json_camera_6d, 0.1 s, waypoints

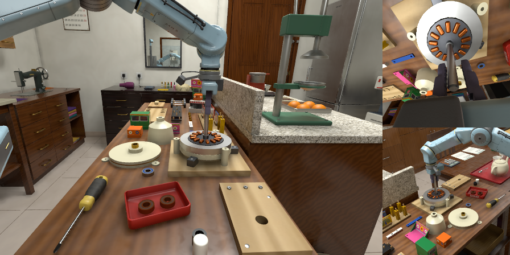R 53 -62 648, -3 95 31, -5 30 -95, 25. Base. Camera 312, 2 -95 -31
{"arm": {"position": [0.053, -0.062, 0.648], "rotation": [0.998, 0.045, -0.041, -0.053, 0.304, -0.951], "gripper": 0.025}, "base": [0.000, 0.000, 0.000]}

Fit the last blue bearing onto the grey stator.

{"arm": {"position": [0.053, -0.100, 0.638], "rotation": [0.998, 0.046, -0.036, -0.048, 0.304, -0.951], "gripper": 0.025}, "base": [0.000, 0.000, 0.000]}
